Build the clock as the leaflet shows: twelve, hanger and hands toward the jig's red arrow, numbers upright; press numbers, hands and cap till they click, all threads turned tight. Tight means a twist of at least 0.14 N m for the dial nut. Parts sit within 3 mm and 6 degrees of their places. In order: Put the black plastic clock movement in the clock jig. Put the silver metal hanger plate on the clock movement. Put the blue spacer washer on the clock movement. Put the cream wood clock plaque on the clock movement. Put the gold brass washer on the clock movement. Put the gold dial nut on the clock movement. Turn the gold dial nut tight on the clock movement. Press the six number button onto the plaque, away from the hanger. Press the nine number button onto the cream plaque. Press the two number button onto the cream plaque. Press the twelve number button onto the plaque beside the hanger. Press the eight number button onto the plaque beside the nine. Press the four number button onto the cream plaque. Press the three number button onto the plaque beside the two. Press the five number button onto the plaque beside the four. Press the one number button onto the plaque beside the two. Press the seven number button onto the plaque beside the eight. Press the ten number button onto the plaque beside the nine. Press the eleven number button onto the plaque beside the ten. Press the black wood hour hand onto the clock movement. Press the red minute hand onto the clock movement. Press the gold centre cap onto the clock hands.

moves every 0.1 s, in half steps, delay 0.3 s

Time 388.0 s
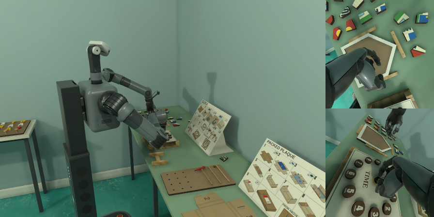C519 R486699671500600501502499600000t517535606i525558608m506544575r487540567e484651557 L475686740541571443528430434015t517475607i526432609m506456574r487460567e387593719

Rt501504500i500496499m500500497r500500497
Rt501505500i500496499
Rm500500497r500500497
R500516498m500500497r500500497
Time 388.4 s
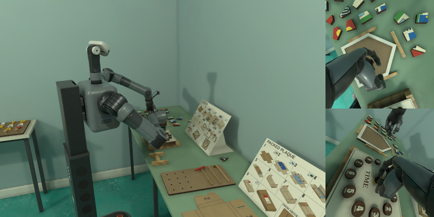C519 R486700671500600501502499600000t517534606i525557607m506544574r487540567e484651557 L475686740541571443528430434015t517475607i526432609m506456574r487460567e387593719

R500508498m500500497r500500497
R500498498
R500490500i500498500m500500497r500500497
R502484502i500499500m500500497
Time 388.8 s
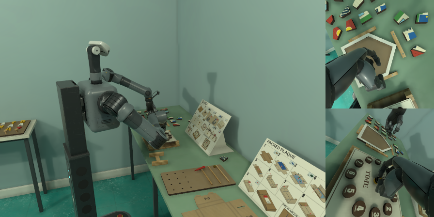C519 R485700671500600501502499600000t517537605i525555607m506544570r487540562e484651557 L475686740541571443528430434015t517475607i526432609m506456574r487460567e387593719

R510478503t499498501i500503502r500501498
R521478503i500503502m500500501r500501501
R533484502t499497501i500504502m500499508r500499506
R536490499t500498501r500499506
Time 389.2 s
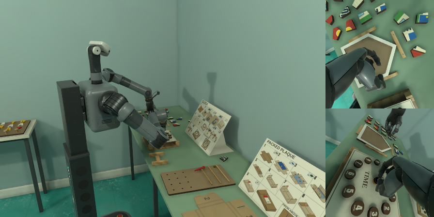C519 R486697671500600501502499600000t518538606i525555607m506544566r487541559e485650557 L475686740541571443528430434015t517475607i526432609m506456574r487460567e387593719

R522494499m500500506r500500506
Rm500501502
hold
R498494500
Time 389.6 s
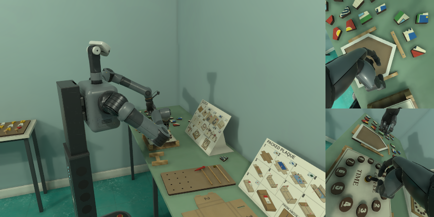C519 R493694671500600500502500600000t517535608i525558609m506543574r487540565e488648557 L475686740541571443528430434015t517475607i526432609m506456574r487460567e387593719

R500478500
R502464500
R500462500
R498468500
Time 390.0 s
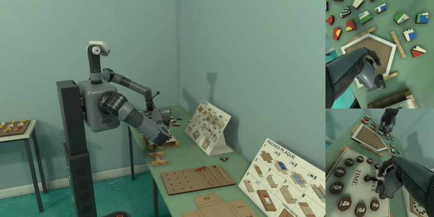C519 R493692671500600500502500600000t517534608i525558609m506544575r487541567e488647557 L475686740541571443528430434015t517475607i526432609m506456574r487460567e387593719

R498482500
hold
hold
hold
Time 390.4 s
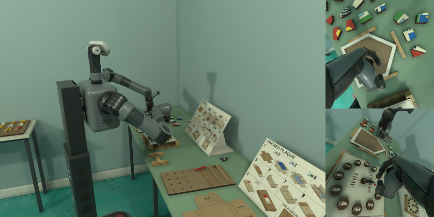C519 R492686671500600501502499600000t517534608i525558609m506544575r487541567e490646558 L475686740541571443528430434015t517475607i526432609m506456574r487460567e387593719

hold
R500494498 L500494500
R500480498e502482500 L500480500e500482500
R500464500e502464500 L500462500e498464500
R500452500e500456500 L500450498e498456500
R500450498e500456500 L498452498e498456500
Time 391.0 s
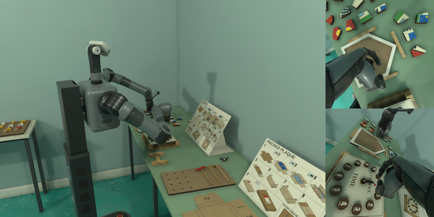C519 R493685671500600500502500600000t517534608i525558609m506544575r487541567e490644557 L475686740541571443528430434015t517475607i526432609m506456574r487460567e387592719

R498454500e500456500 L500456500e500456500
R500458500e500458500 L500458500e500456500
R500460500e500458500 L500460500e500458500
R500462500e500460500 L500462500e500460500
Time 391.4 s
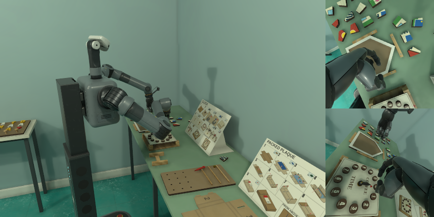C519 R492674671500600500502500600000t517534608i525558609m506544575r487541567e490634558 L475675740541571443528430434015t517475607i526432609m506456574r487460567e387582719

R500470500e498464500 L500470498e504466499
Re498478498 Le504478499
L500498500
hold
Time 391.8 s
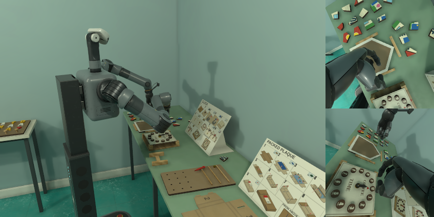C519 R493666671500600500502500600000t517534608i525558609m506544575r487541567e490626558 L475667740541571443528430434015t517475607i526432609m506456574r487460567e387573719

R500498500
hold
Rt500498500i500502500
R496508488500510502500t500494500i500506500
